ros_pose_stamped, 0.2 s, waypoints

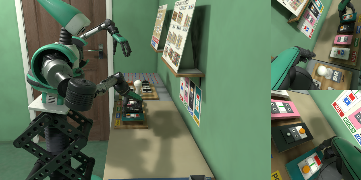R 394 -89 68, -1 -1 -100, 85 53 -1, 55, tips 15 -1 124, 15 94 125, 6 44 74, -10 40 66, -22 40 59. L 320 369 302, 2 0 -100, -71 70 -1, 96, tips 15 12 123, 21 -106 124, 4 -106 125, -13 -107 122, -28 -104 102. Base. Camera 369 -1270 546, 3 96 -29, 100 -3 0
right_pose: {position: {x: 0.3936, y: -0.0888, z: 0.0676}, orientation: {x: -0.484, y: -0.875, z: 0.005, w: 0.001}}
right_gripper: {position: 0.0545}
right_thumb: {thumb_x: 0.0146, thumb_y: -0.0006, thumb_z: 0.1241}
right_index: {index_x: 0.0146, index_y: 0.0943, index_z: 0.1255}
right_middle: {middle_x: 0.0064, middle_y: 0.0436, middle_z: 0.0739}
right_ring: {ring_x: -0.0096, ring_y: 0.0404, ring_z: 0.0662}
right_little: {little_x: -0.0218, little_y: 0.0400, little_z: 0.0586}
left_pose: {position: {x: 0.3200, y: 0.3691, z: 0.3021}, orientation: {x: -0.385, y: 0.923, z: -0.002, w: 0.010}}
left_gripper: {position: 0.0960}
left_thumb: {thumb_x: 0.0150, thumb_y: 0.0120, thumb_z: 0.1231}
left_index: {index_x: 0.0211, index_y: -0.1057, index_z: 0.1242}
left_middle: {middle_x: 0.0040, middle_y: -0.1062, middle_z: 0.1253}
left_ring: {ring_x: -0.0125, ring_y: -0.1069, ring_z: 0.1215}
left_little: {little_x: -0.0281, little_y: -0.1044, little_z: 0.1022}
base: {forward: 0.0000, left: 0.0000, turn_left: 0.000}

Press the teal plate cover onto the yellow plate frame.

right_pose: {position: {x: 0.3926, y: -0.0889, z: 0.0533}, orientation: {x: -0.497, y: -0.868, z: 0.009, w: -0.001}}
right_gripper: {position: 0.0548}
right_thumb: {thumb_x: 0.0147, thumb_y: -0.0009, thumb_z: 0.1241}
right_index: {index_x: 0.0147, index_y: 0.0943, index_z: 0.1255}
right_middle: {middle_x: 0.0065, middle_y: 0.0438, middle_z: 0.0732}
right_ring: {ring_x: -0.0096, ring_y: 0.0402, ring_z: 0.0658}
right_little: {little_x: -0.0210, little_y: 0.0393, little_z: 0.0597}
left_pose: {position: {x: 0.3199, y: 0.3689, z: 0.3023}, orientation: {x: -0.385, y: 0.923, z: -0.002, w: 0.010}}
base: {forward: 0.0001, left: 0.0000, turn_left: 0.000}
